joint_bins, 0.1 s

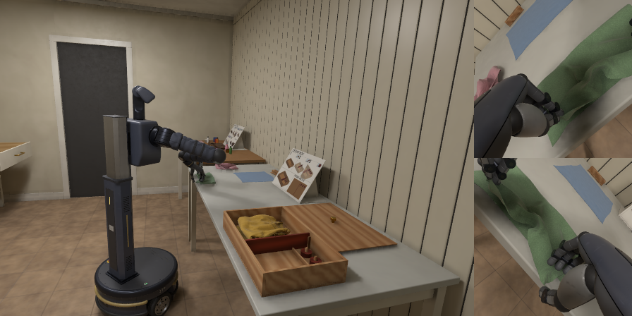R joints 64 46 -99 136 22 -99 112, 397 -166 20, 2 -1 -100, 94 -34 2, 35, tips 15 22 124, 21 72 125, 4 72 125, -12 71 122, -27 74 109. L joints 70 23 -88 95 53 -53 31, 537 -38 36, 0 0 -100, -67 74 0, 0, tips 14 -49 123, 23 -53 126, 2 -47 124, -12 -47 122, -28 -49 109. Torso joints 663. Base. Camera -1024 -1519 605, 80 57 -21, 58 -81 4

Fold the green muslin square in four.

127 127 127 127 126 128 129 93 128 128 128 128 128 128 128 128 128 128 128 128 128 128 128 128 128 128 128 128 128 128 1 128 128 128 128 128 128 128 128 128 128 128 128 128 128 128 128 128 128 128
